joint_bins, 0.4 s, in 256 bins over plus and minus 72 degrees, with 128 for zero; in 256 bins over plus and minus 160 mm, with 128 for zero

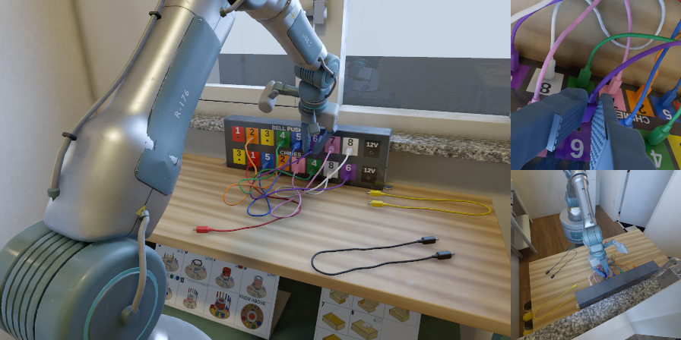R joints -11 37 86 20 37 -22, 716 182 118, 33 27 -91, -35 92 14, 10. Torso joints 67. Base. Camera -60 -317 460, 68 61 -40, 66 -75 -3

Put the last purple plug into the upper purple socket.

128 130 123 127 130 129 0 128 128 128 128
